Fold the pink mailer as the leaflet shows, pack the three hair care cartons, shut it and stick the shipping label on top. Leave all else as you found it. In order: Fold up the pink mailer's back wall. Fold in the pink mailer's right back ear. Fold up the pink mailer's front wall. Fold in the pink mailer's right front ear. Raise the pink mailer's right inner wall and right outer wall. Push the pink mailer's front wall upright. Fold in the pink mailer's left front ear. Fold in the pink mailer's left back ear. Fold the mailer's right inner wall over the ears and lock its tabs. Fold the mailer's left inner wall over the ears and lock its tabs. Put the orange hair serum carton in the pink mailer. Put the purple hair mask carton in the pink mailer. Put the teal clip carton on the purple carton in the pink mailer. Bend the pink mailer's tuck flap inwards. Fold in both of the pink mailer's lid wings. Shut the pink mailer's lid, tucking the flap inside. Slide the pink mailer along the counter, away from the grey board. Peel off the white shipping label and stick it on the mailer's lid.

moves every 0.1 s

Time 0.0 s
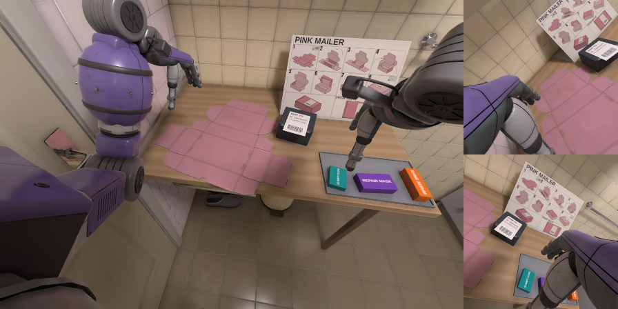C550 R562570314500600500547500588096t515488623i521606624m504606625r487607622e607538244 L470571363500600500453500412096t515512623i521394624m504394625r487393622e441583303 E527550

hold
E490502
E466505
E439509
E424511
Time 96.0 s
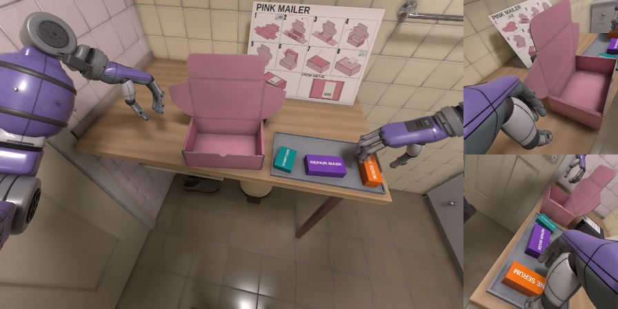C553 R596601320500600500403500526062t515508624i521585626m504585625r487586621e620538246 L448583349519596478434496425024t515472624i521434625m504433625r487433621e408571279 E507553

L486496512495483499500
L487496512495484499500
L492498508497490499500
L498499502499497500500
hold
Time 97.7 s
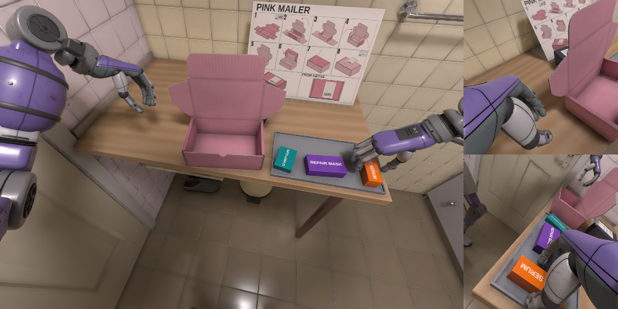C553 R595608319500600500401500515051t515514625i521580626m504580625r487581621e618541249 L443582353526594476452491413024t515472624i521434625m504433625r487433621e407569280 E507553

R500513500t500503500
Rt500506499i500496500m500498500
Rt501517497i500491498m500496499
Rt501522496i500488498m500493499
Rt500499500i500498500m500498500r500498500
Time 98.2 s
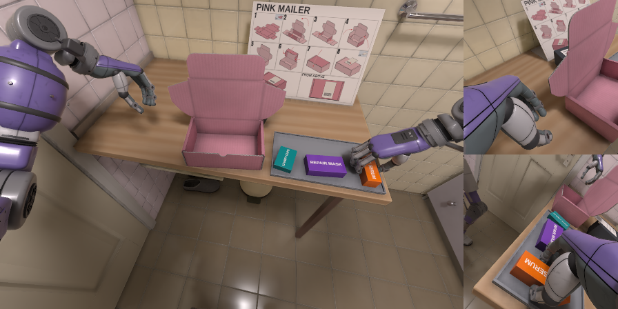C553 R595611319500600500401500515030t515527623i521572625m504573625r487577621e617542249 L443582353526594476452491413024t515472624i521434625m504433625r487433621e407569280 E507553

Ri500502501m500496501r500495500
Rt500499500i499500500m500501500r500492500
Rt500507499i500497499m500499499
Rt501513498i500493499m500499499
hold
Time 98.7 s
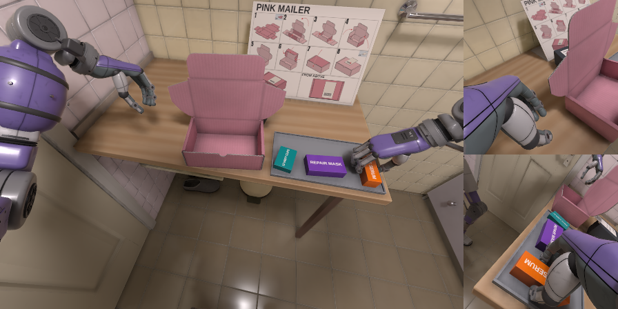C553 R595611319500600500401500515031t516526623i521572625m504572624r487570621e617542249 L443582353526594476452491413024t515472624i521434625m504433625r487433621e407569280 E507553

Rm500498500
Rt500509498i500493499m500497500r501498500
Rt500510498
hold
Rr500497499
R500499500
R500490500
R500480500
R500472500e504485495
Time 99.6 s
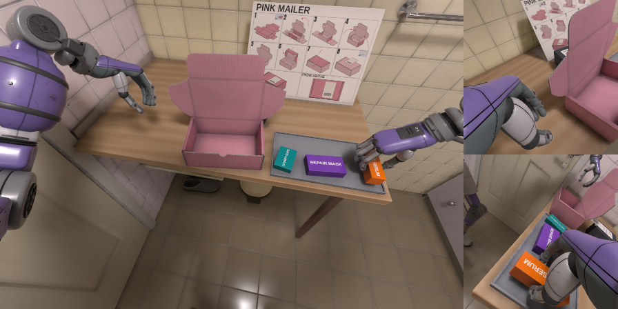C553 R595605319500600500401500515030t516526624i521571625m504571625r488570621e618541248 L443582353526594476452491413024t515472624i521434625m504433625r487433621e407569280 E507553

R500470500
R500480500
hold
hold
hold
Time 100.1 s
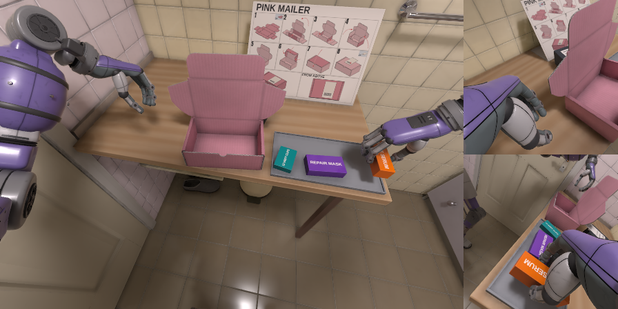C553 R595598319500600500401500515030t516526624i521571625m504571625r488570621e619537247 L443581353526594476452491413024t515472624i521434625m504433625r487433621e407569280 E507553

R486484503
R471470507500499500500
R461475509 L500500500
R454487510500499500500
R450495512500498500500e490498519
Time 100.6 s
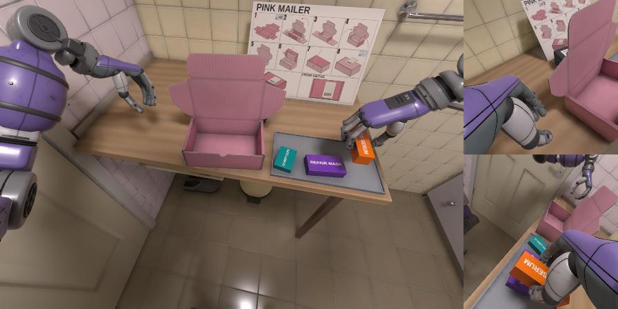C553 R576588324500600500401500514030t516526624i521571625m504571625r488570621e617535252 L443581353526594476452491413024t515472624i521434625m504433625r487433621e407569280 E507553

R449499512t500511497m500497499r500499500e487498524
R450501512500499500500
R449501512
R450500512500499501500
R450500511500498501500e479500526
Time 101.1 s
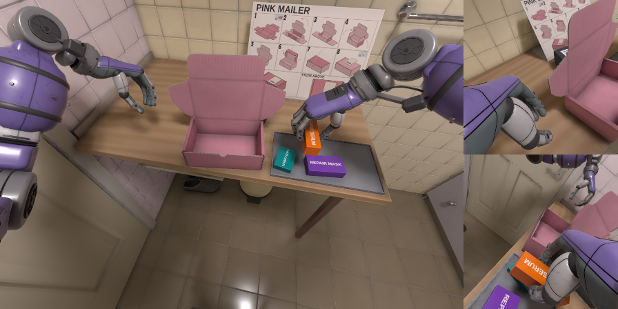C553 R548589331500600499401500511030t516526624i521571625m504571625r487570622e609536266 L443582353526594476452491413024t515472624i521434625m504433625r487433621e407569280 E507553

R450500511e477499526
R450500512501499500500e474500526
R451501512e471502526
R449501512500498500500e468501525
R449501511e466501524
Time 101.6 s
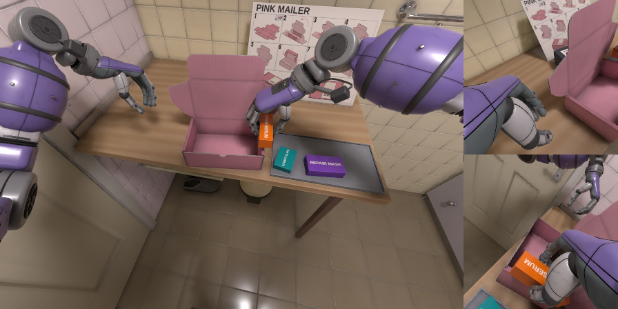C553 R521590337500600499400500508030t516526624i521571625m504571625r487570622e593536281 L443582353526594476452491413024t515472624i521434625m504433625r487433621e407569280 E507553

R452502511e465501522
R467516509501499500500e473508514
R480530507501499501500e480516508
R492539504e487521503
R499539503e492520500
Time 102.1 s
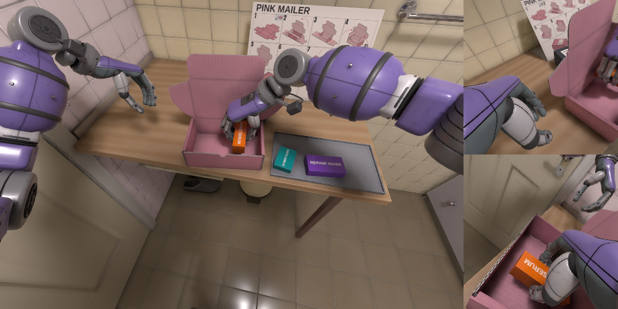C553 R507603341500600500400500507030t516526624i521571625m504571625r487570622e579542288 L443582353526594476452491413024t515472624i521434625m504433625r487433621e407569280 E507553

R501534501
R500525500
R500513500
hold
R501501500
hold
Rt500508499i499495499m501498500
Rt500503500i500498500m500499500r500499500
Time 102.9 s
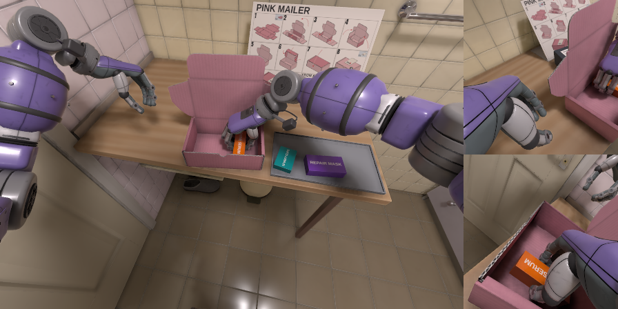C553 R508612341500600500400500507030t516526624i521571625m504571625r487570622e577548287 L443582353526594476452491413024t515472624i521434625m504433625r487433621e407569280 E507553

R500500500t500499500i500501500m500501500r500501500
Rt500499500i500501500r500502500
Rt500498500i500502500m500502500r500502500
Rt500498500i500502500m500503500r500503500
Rt500493500i500506500m500506500r500507500
Rt500487500i500511500m500511500r500512500
R500496500t500483500i500515500m500515500r500514500
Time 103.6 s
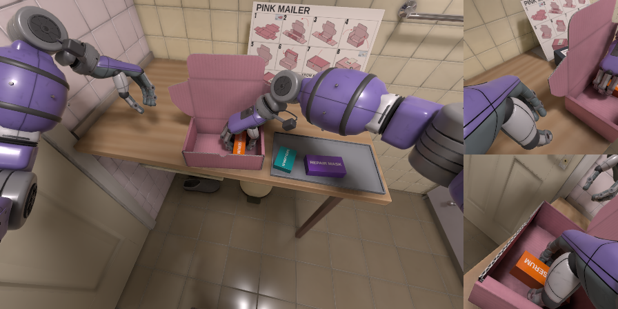C553 R508612341500600500400500507046t516518624i521579625m504578625r487579622e577548287 L443582353526594476452491413024t515472624i521434625m504433625r487433621e407569280 E507553

R499476501t499481500i500517500m500517500r500516500
R499457500500501500500t499485500r500513500
R503455495500507500500e517472498
R509464490500514500500m500502500
R516476489500518500500
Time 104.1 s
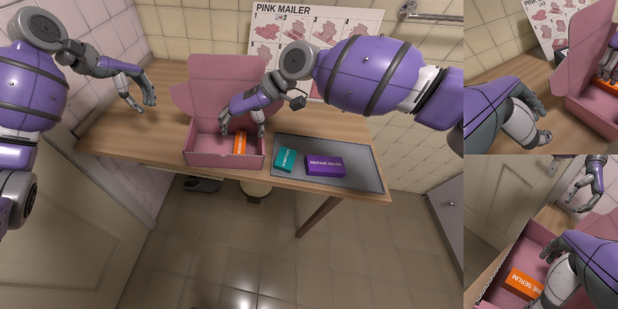C553 R509593339500600501402500518083t515498624i521596626m504595625r487596622e585537286 L443582353526594476452491413024t515472624i521434625m504433625r487433621e408569280 E507553

R522487490499518500500
R527494491499519500500
R530498491500519500500
R531500492500519500500e526489479
R531500492499519500500
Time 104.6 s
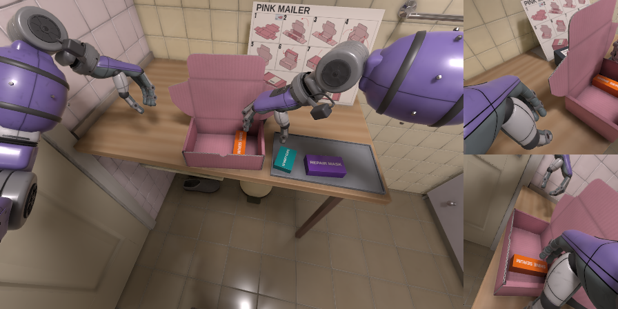C553 R524590334500600501414500552083t515497624i521596626m504595625r487596622e600530275 L443582353526594476452491413024t515472624i521434625m504433625r487433621e407569280 E507553

R530500492499519500500
R531500492500519500500
R531500492500519500500
R532500492500519500500
R532500492500519500500
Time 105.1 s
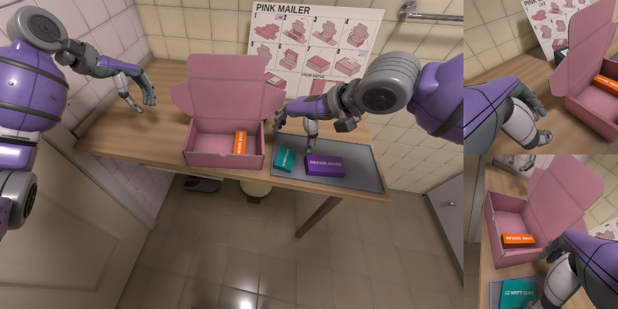C553 R541590330500600501438500579083t515497624i521596626m504595625r487596622e612529262 L443582353526594476452491413024t515472624i521434625m504433625r487433621e407569280 E507553

R531500492499519500500e514498478
R531500492499519500500e513497478
R531501492500519500500
R530502492500519500500
R529503493500520500500
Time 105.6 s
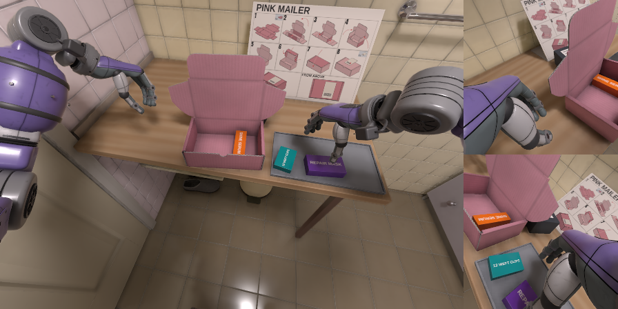C553 R558590325499600500471500596083t515497624i521596626m504595625r487596622e619529250 L443582353526594476452491413024t515472624i521434625m504433625r487433621e407569280 E507553

R521511495500519499500
R513520497499519499500
R505526499499519500500
R501528500500518500500
R499518500501511500500
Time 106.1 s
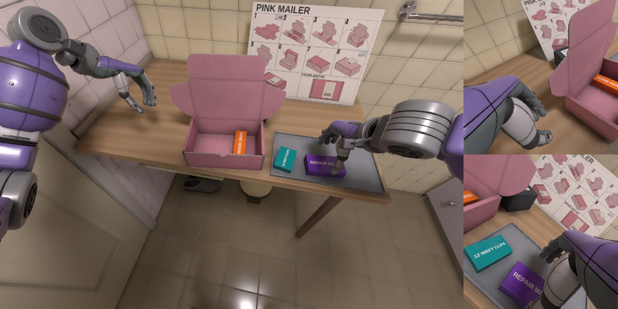C553 R564601324500600500506500600083t515497624i521596626m504595625r487596622e618535250 L443582353526594476452491413024t515472624i521434625m504433625r487433621e407569280 E507553

hold
R500500500
hold
R500501500t500504500i500498500m500497500r500498500
R502509499t500506500i500496500m500495500r500496500e499500501
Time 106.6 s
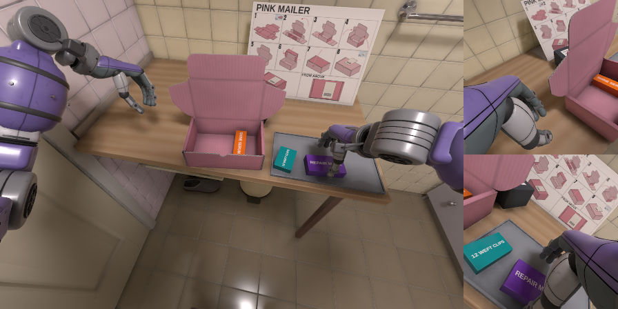C553 R564603324500600501509499600080t515500624i521594626m504594625r487595622e618536250 L443582353526594476452491413024t515472624i521434625m504433625r487433621e407569280 E507553

R503518499499500500500i500496500m500495500r500496500
R502519500t500505500i500496500m500495500r500496500
R501517499t500504500i500495500m500496500r500496500
R500510499t500501500i500500499m500499500r500495500
R500503500t500505500i500498500m500499500
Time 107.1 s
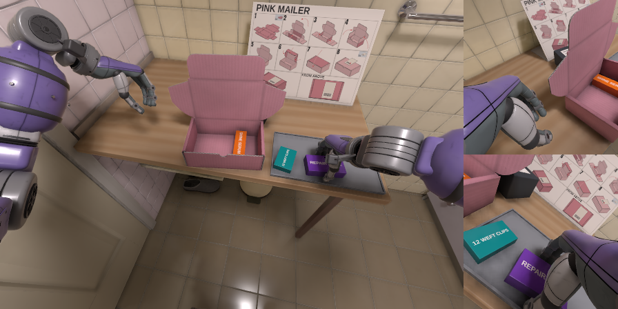C553 R565611323500600500510500600068t515505624i521589625m504588625r487588622e617538251 L443582353526594476452491413024t515472624i521434625m504433625r487433621e407569280 E507553

Rt500501500i500498500m500499500r500499500
R500500500t500504500i500496500m500498500
Ri500497500m500497500r500497500
Rt500505500i500494500m500495500r500495500
Rt500505500i500494500m500495500
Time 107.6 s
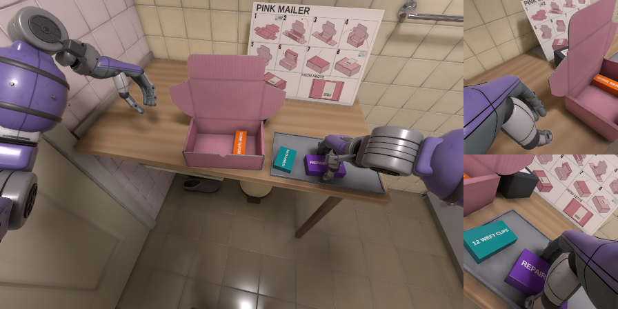C553 R565611323500600500509500600058t515511624i521583625m504584625r487584622e617538251 L443582353526594476452491413024t515472624i521434625m504433625r487433621e407569280 E507553

Ri500495500m500495500r500495500
Rt500504500i500495500m500495500r500495500
Rt500499500i500500501m500495500r500495500
Rt500503500i500499500m500500499r500495500
Rt501509500i500497500
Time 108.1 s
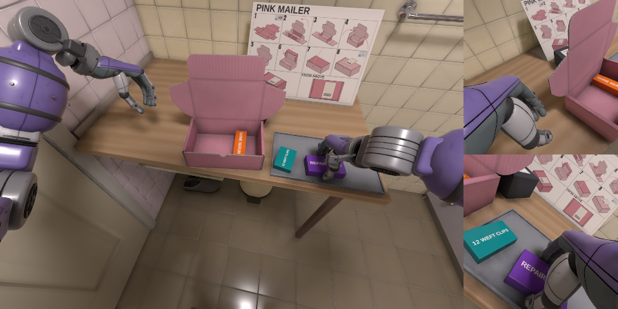C553 R565611323500600500509500600053t515512624i521580626m504580625r487578622e617538251 L443582353526594476452491413024t515472624i521434625m504433625r487433621e407569280 E507553

Rt501515499i500493499m500499500r500499500
Rm500497500r500499499
Rt500514498i500492499m500495500r500498499
Ri500491499
Rt499513498
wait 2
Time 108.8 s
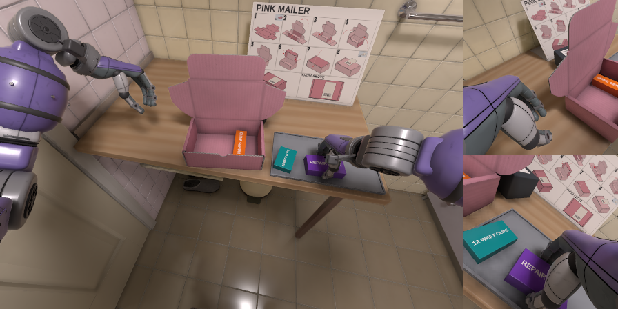C553 R565611323500600500509500600050t515514624i521579625m504579625r487579621e617538251 L443582353526594476452491413024t515472624i521434625m504433625r487433621e407569280 E507553

R500491500
R500480500
R500474500
R500473500
R500482500
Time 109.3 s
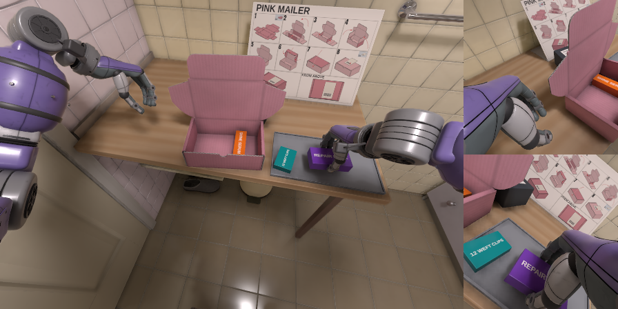C553 R565601323500600500510500600050t515514624i521579625m504579625r487579621e618535250 L443582353526594476452491413024t515472624i521434625m504433625r487433621e407569280 E507553

R500494500
hold
hold
R488482503e496491510
R474467505e491486520
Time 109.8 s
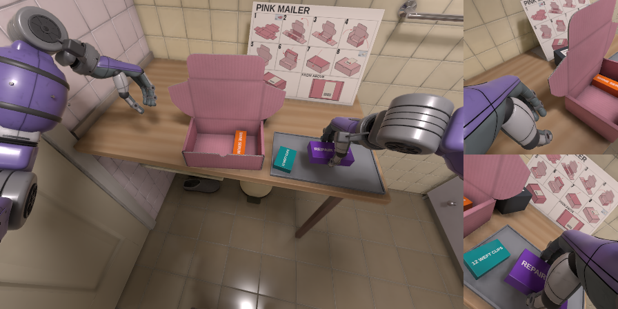C553 R561594324500600500509500600050t515514624i521579625m504579625r487579621e618533251 L443582353526594476452491413024t515472624i521434625m504433625r487433621e407569280 E507553

R460471508e484489531
R453485510500499500500e477495538
R450495511e471499541
R447499510e465502542
R448501510e462503539
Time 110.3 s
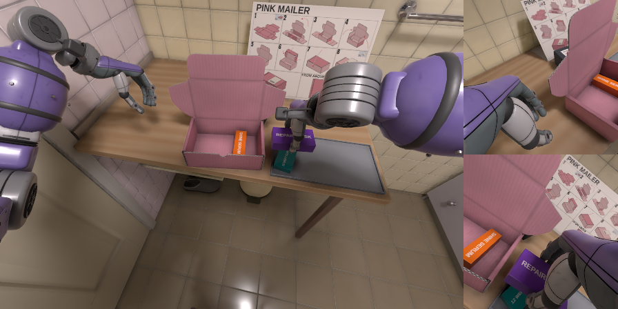C553 R535589329500600500509500600050t515514624i521579625m504579625r487579621e604530271 L443582353526594476452491413024t515472624i521434625m504433625r487433621e407569280 E507553

R448500510e459503536
R449500510500499500500e457503532
R448501510e454503529
R447501510e454504525
R448500510e453504521
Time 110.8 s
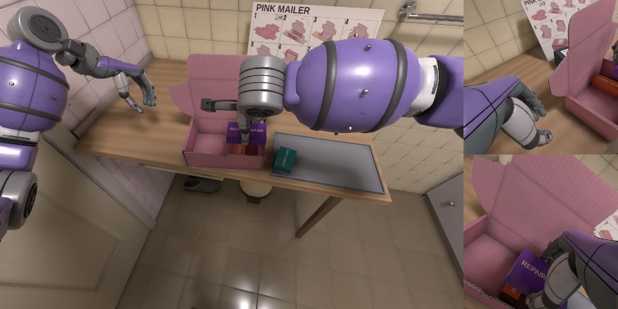C553 R507589335500600499508501600050t515514624i521579625m504579625r487579621e580532289 L443582353526594476452491413024t515472624i521434625m504433625r487433621e407569280 E507553

R449500510501499500500e453503517
R452503510e454504513
R465516508e464509508
R479530506e477516503
R491539505e487522499
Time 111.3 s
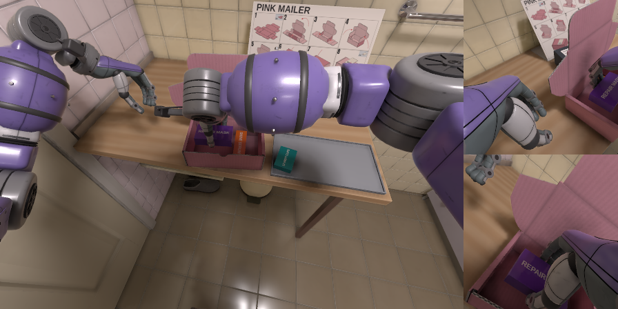C553 R488598340500600500507500600050t515514624i521579625m504579625r487579621e559536295 L443582353526594476452491413024t515472624i521434625m504433625r487433621e407569280 E507553

R498539504e494522497
R501534502e497518497
R501526500
R501512500
hold
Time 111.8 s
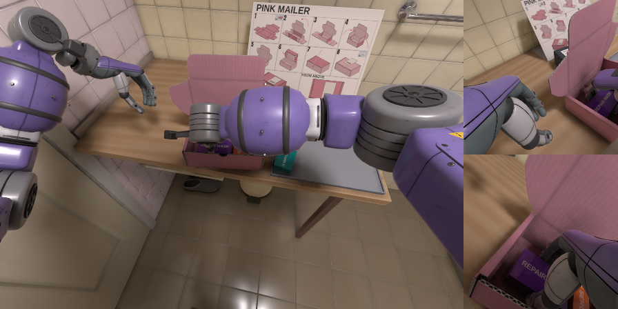C553 R488612341500600500507500600050t515514624i521579625m504579625r487579621e556545294 L443582353526594476452491413024t515472624i521434625m504433625r487433621e407569280 E507553

R500500500
hold
R500501500t499510499i500494500m500497500r501499500
R500500500t500503500i500498500m500499500
Rt500499500i500501500m500501500r500501500
Rt500499500i500501500m500501500r499501500
Rt500499500i500502500m500502500r499502500
Rt500498500i500502500m500503500r500503500
Rt500494500i500506500m500506500r500507500
Rt500490500i500510500m500510500r500511500
R500496500t500490500i500510500m500510500r500511500
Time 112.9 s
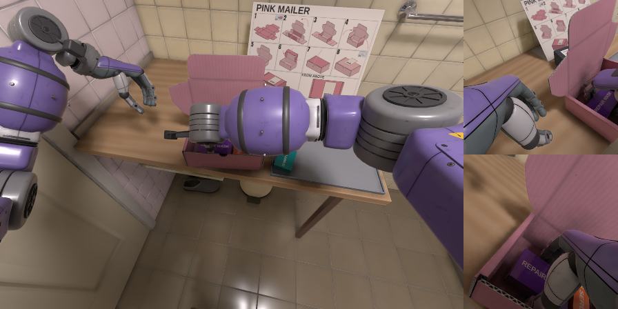C553 R488612341500600500507500600065t515507625i521587626m504587625r487587622e556545294 L443582353526594476452491413024t515472624i521434625m504433625r487433621e407569280 E507553

R500477500
R501458499500499500500e507476504
R505456495500494500500e515473502
R509462490500488500500e523475499
R518474490499484500500e534483494
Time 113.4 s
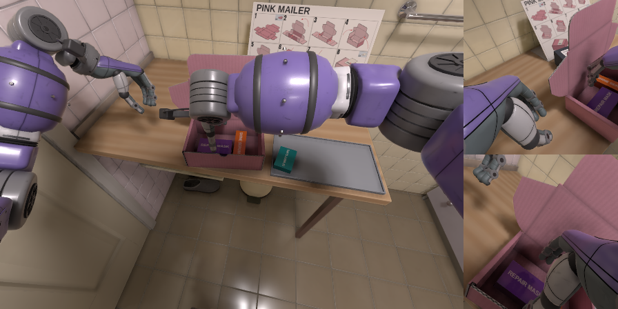C553 R490594339500600501498499600078t515500625i521593626m504593625r487594622e563535294 L443582353526594476452491413024t515472624i521434625m504433625r487433621e408569280 E507553

R527487491499482500500e540490490
R533496493500482500500
R535500494500482500500
R536502495499482500500
R538502495499482500500
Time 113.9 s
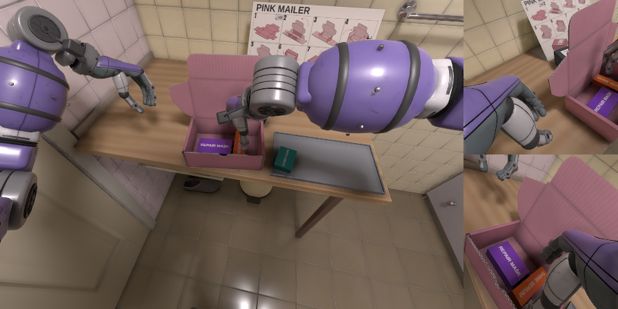C553 R507590334500600500464500593078t515500625i521593626m504593625r487594622e586532286 L443582353526594476452491413024t515472624i521434625m504433625r487433621e407569280 E507553

R537502495500482500500e538494475
R536502494500482500500
R536501495499482500500
R537502495499482500500
R537502495500482500500
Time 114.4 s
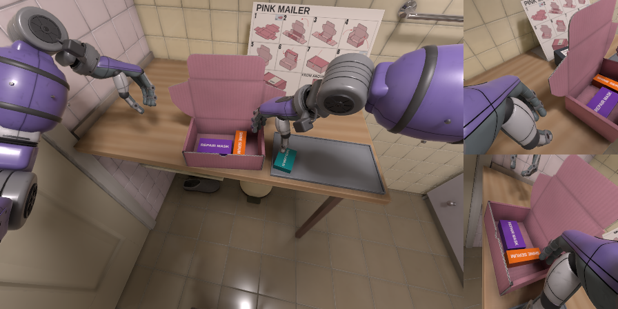C553 R527591331500600500435500576078t515500625i521593626m504593625r487594622e604529272 L443582353526594476452491413024t515472624i521434625m504433625r487433621e407569280 E507553

R535504495500481500500
R527510496500482499500
R519518498500482499500
R510527499500481500500e498514501
R503531500500483500500e494516506
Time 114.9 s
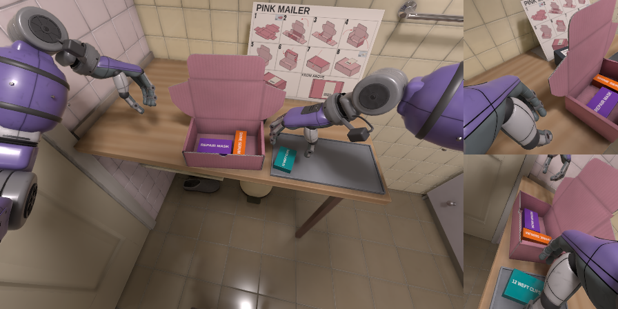C553 R540599329500600500413500549078t515500625i521593626m504593625r487594622e609534265 L443582353526594476452491413024t515472624i521434625m504433625r487433621e407569280 E507553

R500521500500489500500e495511505
hold
hold
hold
R499513499t500502500i500498500m500497500r500497500
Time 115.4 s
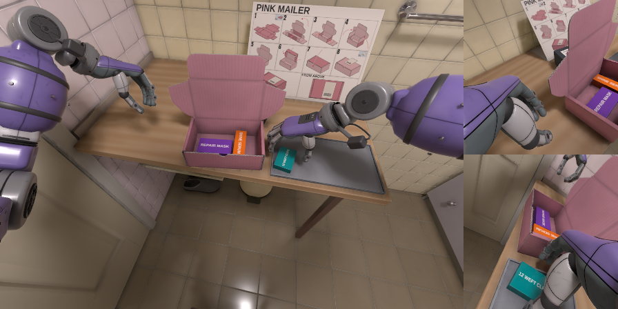C553 R540604329500600500409500541078t515500625i521593626m504593625r487594622e608536267 L443582353526594476452491413024t515472624i521434625m504433625r487433621e407569280 E507553

R498524498500499500500t500508500i500496500m500495500r500495500
R499518498t500504500m500495500
R500505499t500504500i500496500m500495500r500495500
Rt500504500i500496500m500495500r500495500
Ri500496500m500499500
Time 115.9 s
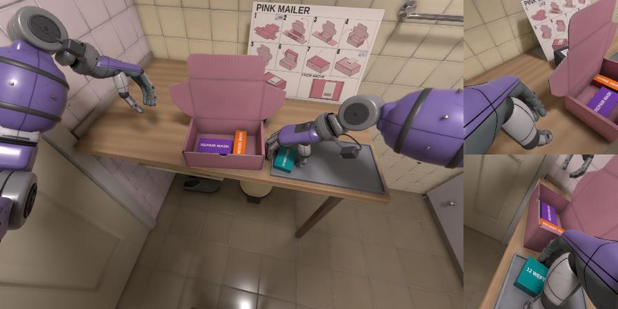C553 R539611329500600500408500540066t515506625i521587626m504587625r487587622e607540267 L443582353526594476452491413024t515472624i521434625m504433625r487433621e407569280 E507553

Rt500501500i500501500r500496500
Rt500503500i500499500m500499500
Rt501510500i500495500m500495500r500496500
Rt501512499i500493499
Rm500495499
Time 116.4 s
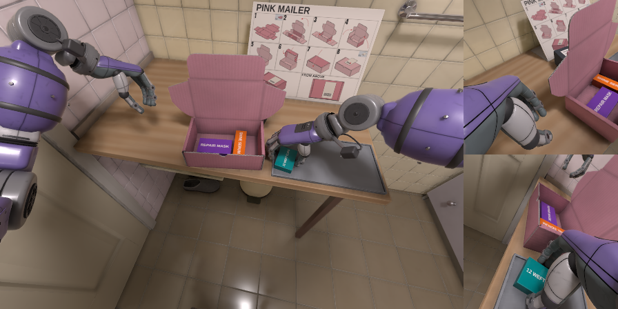C553 R539611329500600500408500540053t515515625i521582625m504585626r487581622e607540267 L443582353526594476452491413024t515472624i521434625m504433625r487433621e407569280 E507553

Ri500497500
Rt500510499i500493500m500490499r500498500
hold
Rt501510499m500490499
Rt503511499m500491499r500497500
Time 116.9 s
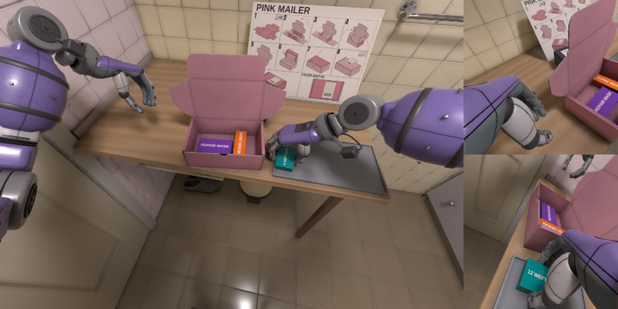C553 R539611329500600500408500540048t514517624i521577625m504583626r487581622e607540267 L443582353526594476452491413024t515472624i521434625m504433625r487433621e407569280 E507553

Rt503512498i499495499
hold
hold
hold
R500482500
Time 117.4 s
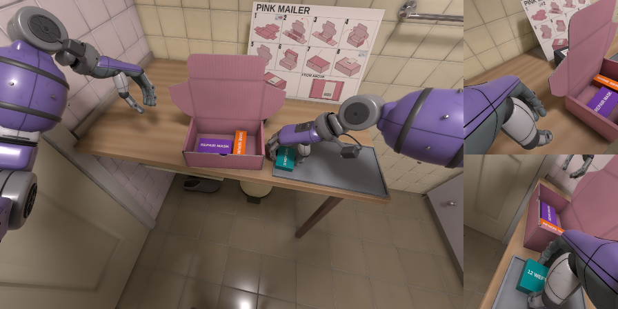C553 R539611329500600500408500540048t514517624i521576625m504582626r487581622e607540267 L443582353526594476452491413024t515472624i521434625m504433625r487433621e407569280 E507553

R500466500
R499473500t502512499
Rr500498500
R500499500
Rt500511498
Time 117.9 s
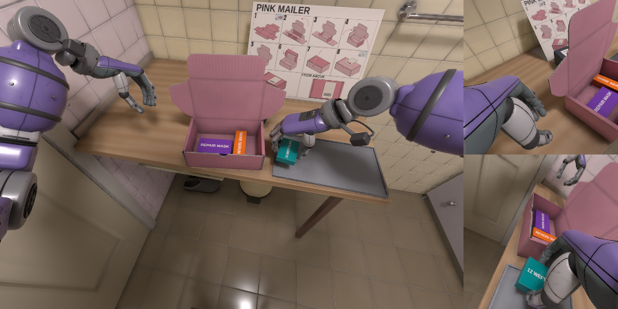C553 R539601329500600500408500540046t517518624i520578625m504579625r487579622e608536266 L443582353526594476452491413024t515472624i521434625m504433625r487433621e407569280 E507553

hold
R500500500
R497492501500503500500t499511498r501498499
R493478502500509500500e500482502
R488471503500514499500e499477503
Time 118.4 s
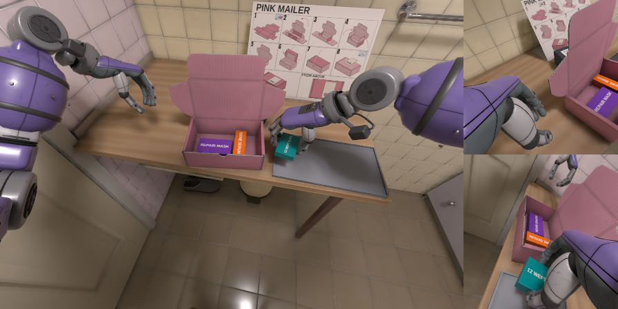C553 R537595329500600500412500548046t517517624i520577625m504578625r488579621e608532266 L443582353526594476452491413024t515472624i521434625m504433625r487433621e407569280 E507553

R484474503500517499500
R480483504500518500500t498511498
R475491505500518501500
R472496505500519501500
R470499505500519500500
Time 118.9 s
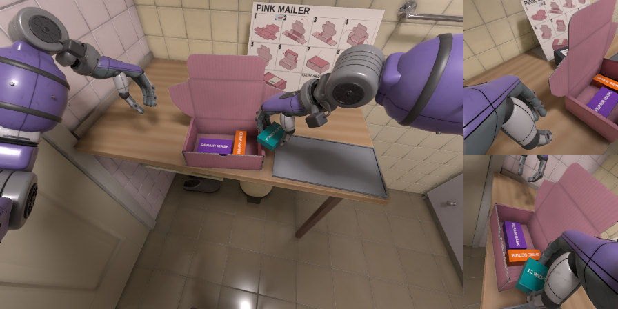C553 R525589332500600500434500575046t516517624i520577625m504578625r488579621e604526272 L443582353526594476452491413024t515472624i521434625m504433625r487433621e407569280 E507553

R469501506500519500500
R469501506500519500500e473500523
R469500506500518500500
R469500506500518500500
R469501506500519501500
